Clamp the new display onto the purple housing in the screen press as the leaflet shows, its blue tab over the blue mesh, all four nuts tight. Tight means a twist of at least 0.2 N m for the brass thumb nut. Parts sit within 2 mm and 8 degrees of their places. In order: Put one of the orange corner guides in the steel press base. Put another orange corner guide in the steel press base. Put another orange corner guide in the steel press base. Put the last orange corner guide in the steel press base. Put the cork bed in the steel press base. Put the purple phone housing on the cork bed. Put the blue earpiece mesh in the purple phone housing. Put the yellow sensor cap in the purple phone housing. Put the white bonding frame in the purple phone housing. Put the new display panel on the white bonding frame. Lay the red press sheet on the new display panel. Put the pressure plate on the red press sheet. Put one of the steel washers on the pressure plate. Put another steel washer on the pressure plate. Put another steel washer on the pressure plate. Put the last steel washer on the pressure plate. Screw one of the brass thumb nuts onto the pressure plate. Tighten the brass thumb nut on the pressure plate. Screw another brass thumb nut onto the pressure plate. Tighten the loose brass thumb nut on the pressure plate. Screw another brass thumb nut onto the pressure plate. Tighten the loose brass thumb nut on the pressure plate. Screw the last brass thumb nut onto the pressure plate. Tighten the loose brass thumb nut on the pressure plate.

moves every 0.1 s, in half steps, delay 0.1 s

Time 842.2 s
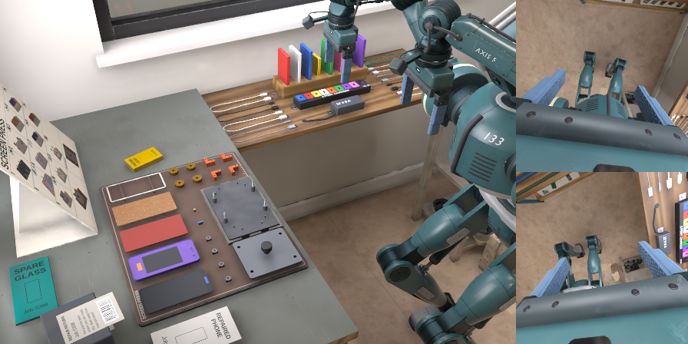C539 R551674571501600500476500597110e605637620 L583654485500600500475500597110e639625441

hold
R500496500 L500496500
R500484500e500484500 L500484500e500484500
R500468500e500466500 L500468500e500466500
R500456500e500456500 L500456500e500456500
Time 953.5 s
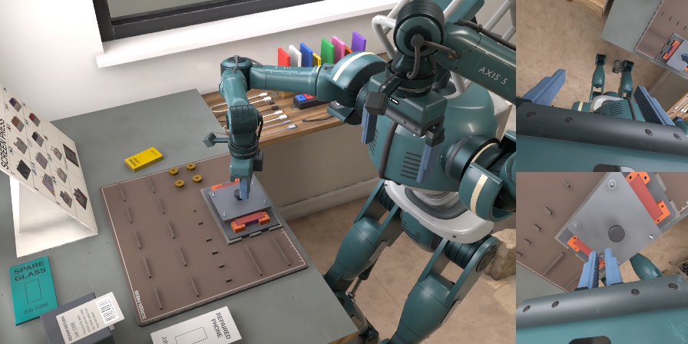C539 R491713496500600500519500598011e486671570 L552628415500600500444499583110e618605399

R521522604500530498500
R513532571502522498500
R506536536502514498500
R501524512
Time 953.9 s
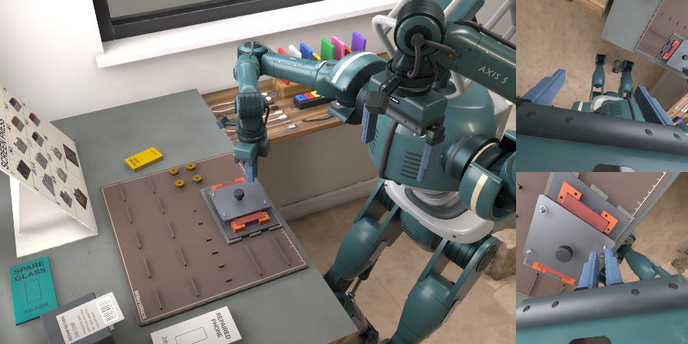C539 R494720512501600501536499593011e495671587 L553628415500600500444499583110e618605399

hold
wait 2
R500500500
R500504500
R502508500
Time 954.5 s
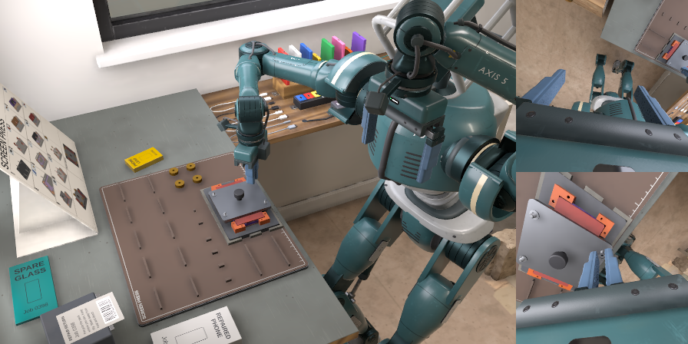C539 R494721512501600501536499593011e496671587 L552628415500600500444499583110e618605399

R502508500
R500508500
R498510500
R498510500
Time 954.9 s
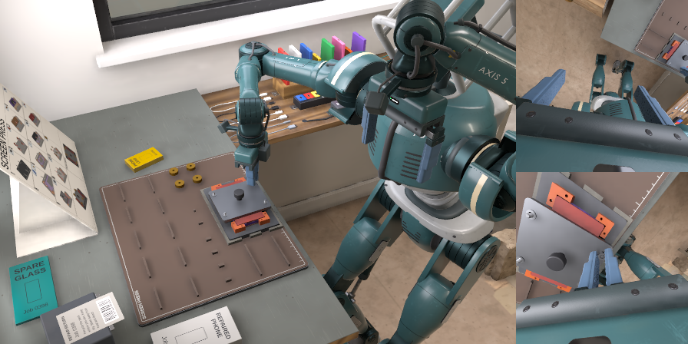C539 R494723512501600501536499593011e496672587 L552628415500600500444499583110e618605399

hold
hold
hold
R502500500500500500523
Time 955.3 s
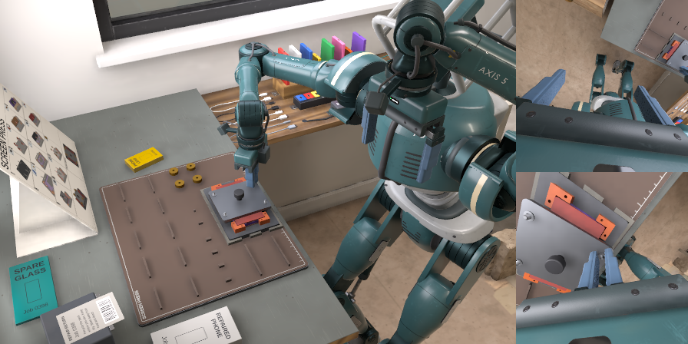C539 R494724512501600501536499593011e496672587 L552628415500600500444499583110e618605399

hold
R500500500
hold
hold
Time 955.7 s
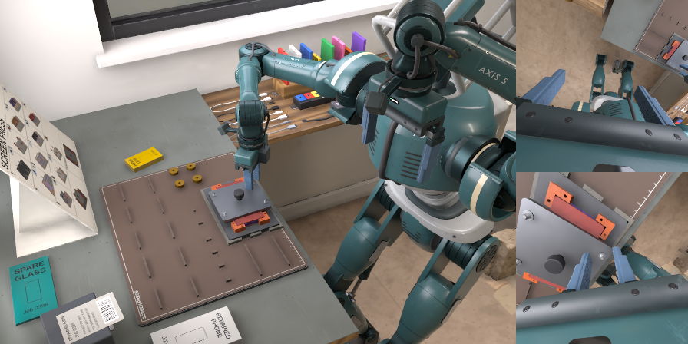C539 R494724512501600501536499593034e496672587 L552628415500600500444499583110e618605399

R498482502500498500500
R494458504500494500500
R461448513500486502500
R418452529500478500500
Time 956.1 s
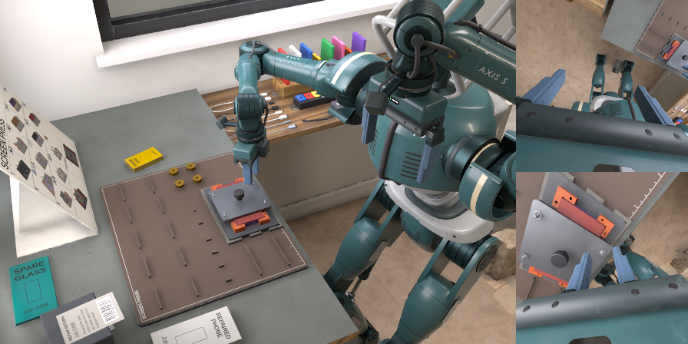C539 R491716514500600501531499595034e496670588 L553628415500600500444499583110e618605399

R391472539500474500500
R381496542500472500500
R385526540500472500500
R395554537500472502500
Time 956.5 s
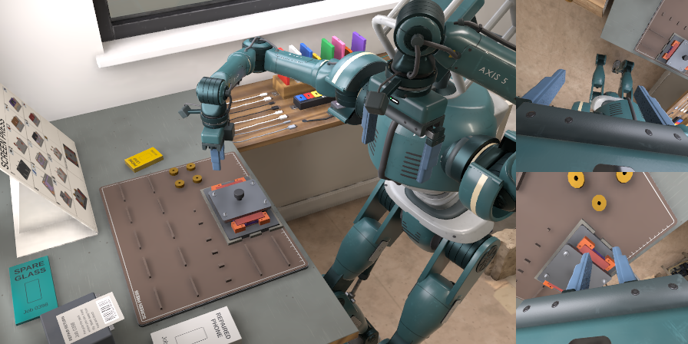C539 R466715522501600500511500599034e497670590 L552628415500600500444499583110e618605399

R426566527500476502500
R465560512502484502500
R490538503502492502500
R498514500
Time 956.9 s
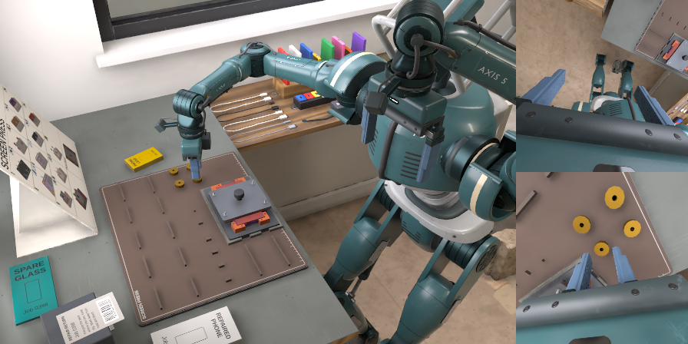C539 R456726526501600501498499600034e497673589 L552628415500600500444499583110e618605399

hold
R500502500
hold
hold
R500510500500498500500
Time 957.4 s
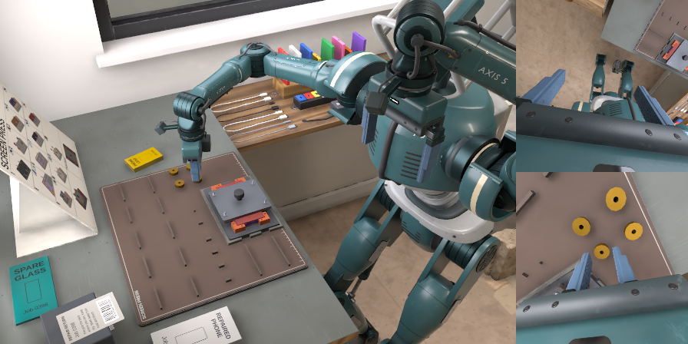C539 R456727526501600501498499600034e497673589 L552628415500600500444499583110e618605399

R500520500
R500524500
R500522498
R500514498
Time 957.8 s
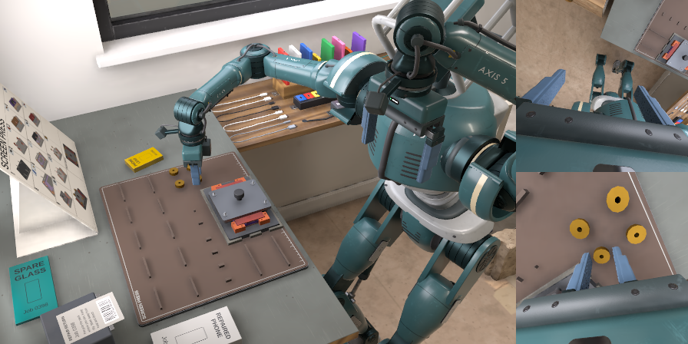C539 R456732526501600501497499600034e497674589 L552628415500600500444499583110e618605399

R500504500
hold
hold
R500500500500500500485
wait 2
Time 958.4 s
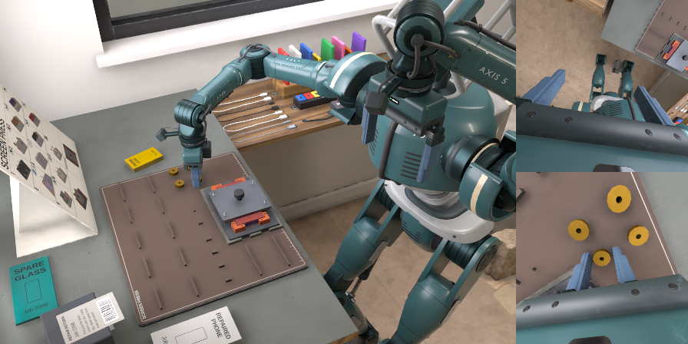C539 R456732526501600501497499600028e497674589 L552628415500600500444499583110e618605399

hold
R500496498500498500500
R502476498500488500495
R505452490500472500500
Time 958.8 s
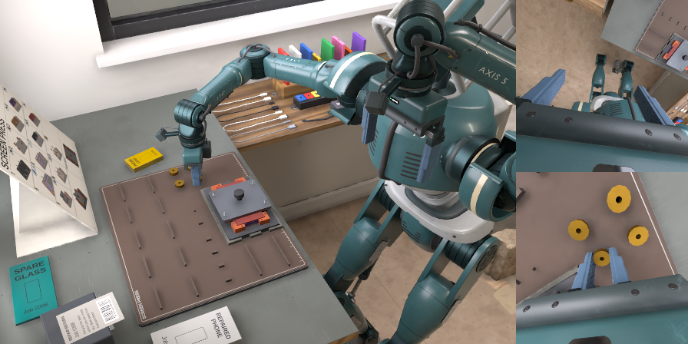C539 R456731525501600501495499600024e497674589 L552628415500600500444500583110e618605399

R520434463500442500500e485482483
R537428432500416500500
R550450409500406498500
R555482403500408498500
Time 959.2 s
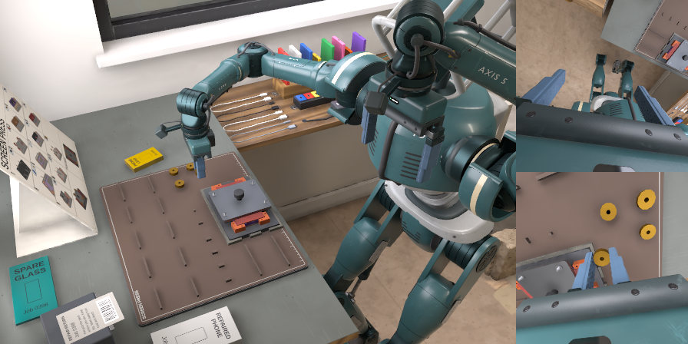C539 R462717515500600500449500586024e492671581 L552628415500600500444499583110e618605399

R541508427500430500500
R523522459500458500500
R509520485500480500500
R502508496
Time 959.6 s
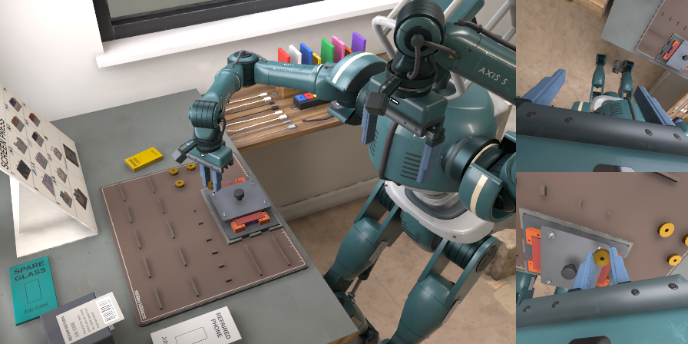C539 R470719502501600501416500554024e488673574 L552628415500600500444500583110e618605399

hold
hold
R500504500
R498510500
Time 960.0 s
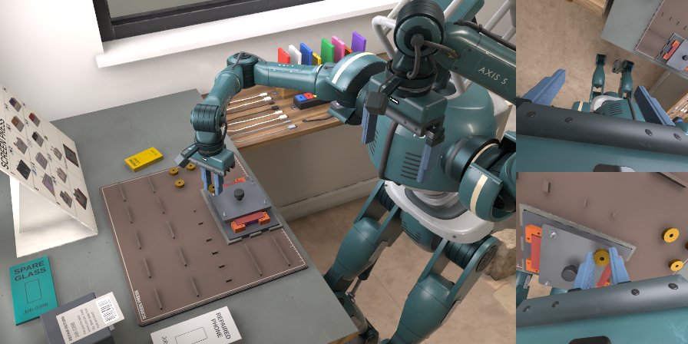C539 R470720501500600501416500554024e488673574 L552628415500600500444500583110e618605399

R498512500
R500510500
hold
hold
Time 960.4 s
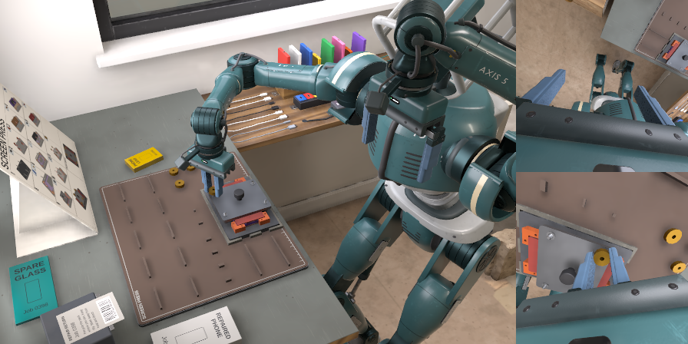C539 R470722502500600501416500554024e488674574 L553628415500600500444499583110e618605399

R500502500498508500507
R500502500498550500500
R498500500498594500500
R498500500500614500500
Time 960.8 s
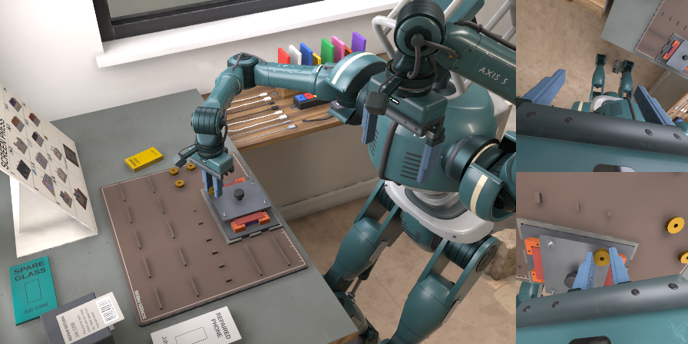C539 R470722502500600500440500580024e488674574 L553628415500600500444499583110e618605399

R498500500500616500500
R498500500498616500500e500494500
R498500500498618500500
R498500500498618500500
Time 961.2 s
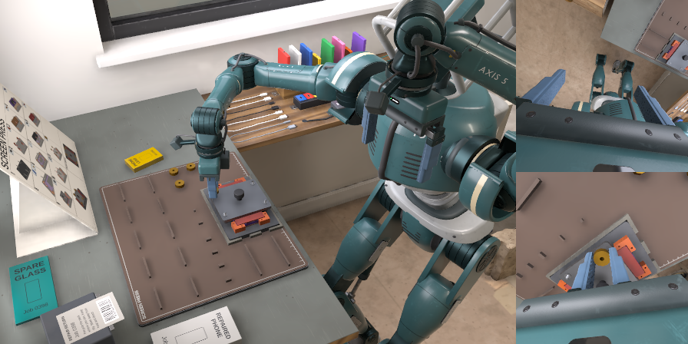C539 R470722502501600500523499597024e488674574 L553628415500600500444499583110e618605399

R498500500500616502500
R498500500500616502500
R498500500500616502500
R498500500500616500500
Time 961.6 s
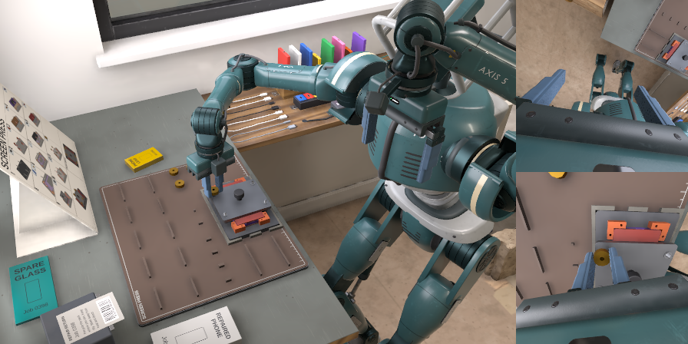C539 R470722502500600501590499544024e488675574 L552628415500600500444499583110e618605399

R498500500498618502500
R498500500500618502500
R498500500500616500500e500494502
R498500500500616502500
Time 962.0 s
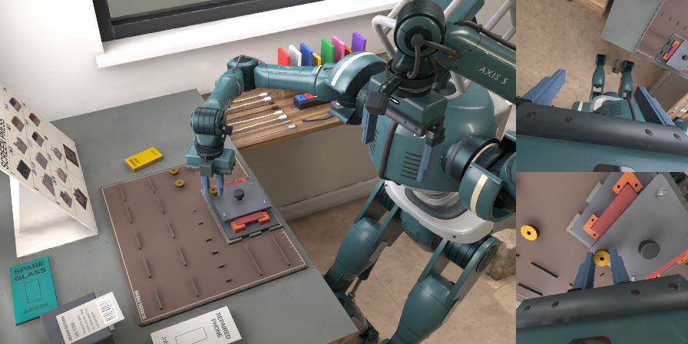C539 R470722502501600501591500458024e488675574 L552628415500600500444499583110e618605399

R498500500500616502500
R498500500500616500500
R498500500500616500500
R498500500500618502500
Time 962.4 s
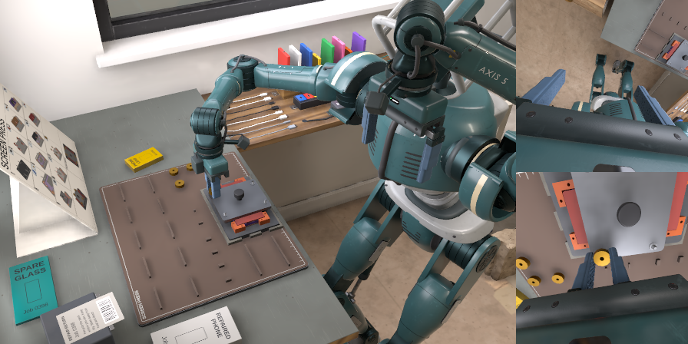C539 R470722502501600501526501404024e488675574 L553628415500600500444499583110e618605399

R500500500500618502500
R500500500500616502500
R500500500500616500500
R500500500500616500500e500494502
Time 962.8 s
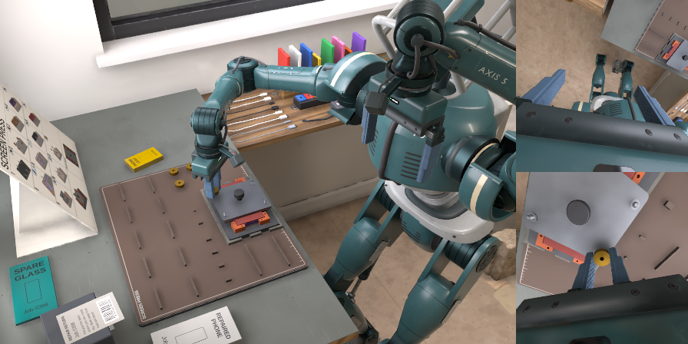C539 R470722502501600501442501418024e488676574 L552628415500600500444499583110e618605399

R500500500500616500500
R500500500500616500500
R500500500500608500500
R498500500500568500500
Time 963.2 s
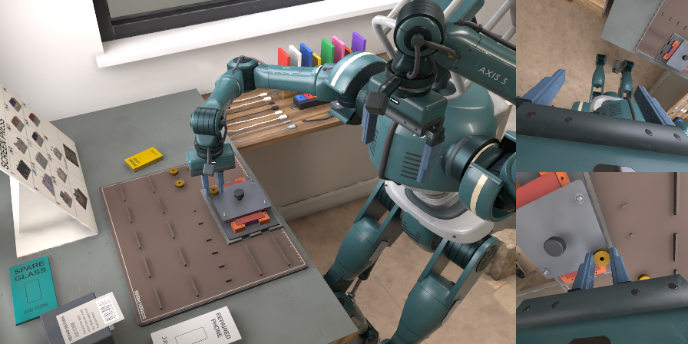C539 R470722502501600501401501490024e488676574 L552628415500600500444499583110e618605399

hold
hold
hold
R498500500500452502510
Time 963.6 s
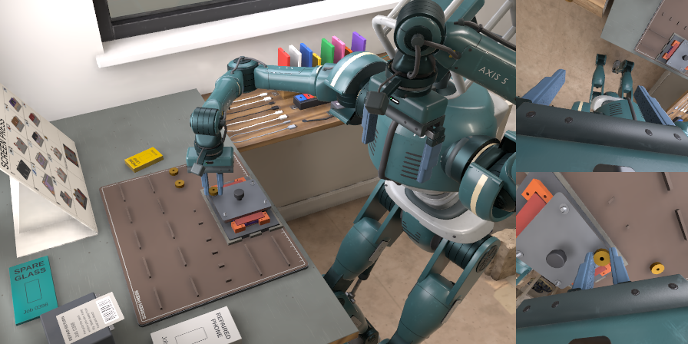C539 R470722502501600501400501501024e488676574 L553628415500600500444499583110e618605399

R498500500500402502508
R500500500500382500500
R502500500500382500500
R500500500500382500500
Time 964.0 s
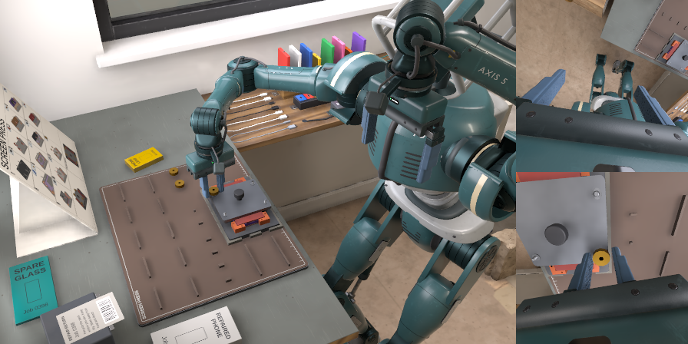C539 R469722502500600500430501429032e488676574 L552628415500600500444499583110e618605399

R500500500500382500500
R500500500500382500500e500492502
R500500500500380500500
R500500500500382500500
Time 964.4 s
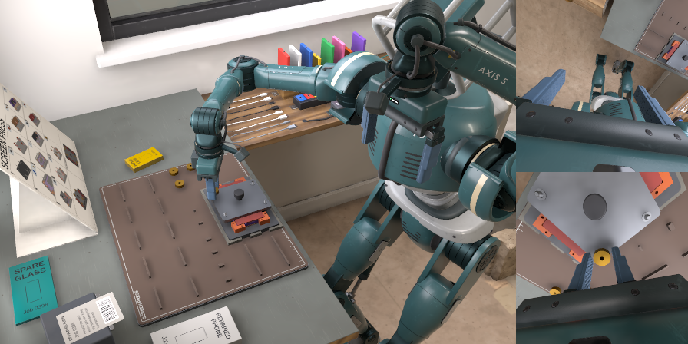C539 R469722502500600500512500401032e488675574 L552628415500600500444499583110e618605399

R500502500502382500500
R500500500502382500500
R500500500500382500500
R500500500500382500500
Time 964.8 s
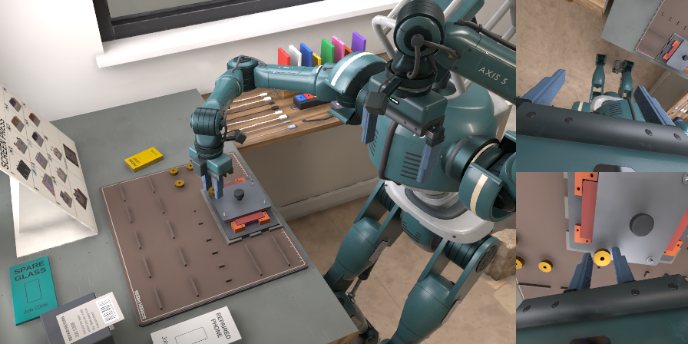C539 R469722502500600501585500447032e488675574 L552628415500600500444499583110e618605399

R500500500500382500500
R500500500500382498500e500492502
R500500500500380498500
R500500500500382500500
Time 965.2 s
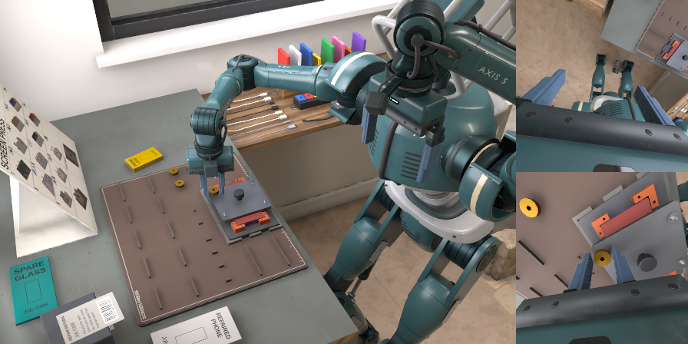C539 R469722502501600501594499533032e488674574 L552628415500600500444500583110e618605399

R500500500500382500500
R500500500500382500500
R500500500500382500500
R500500500500382500500
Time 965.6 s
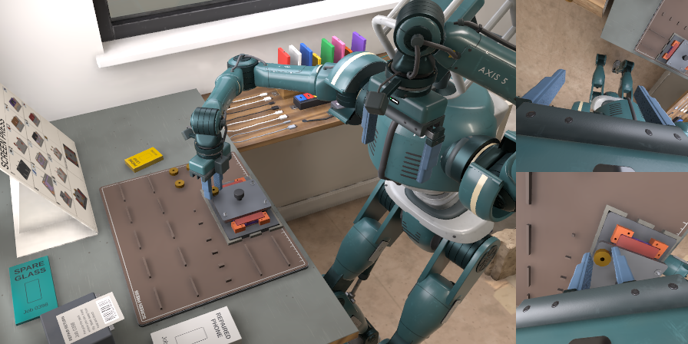C539 R469722502500600500533499594032e488675574 L552628415500600500444500583110e618605399

R500500500500382500500e500490502
R500500500502382500500
R500500500500382500500
R500500500500382500500
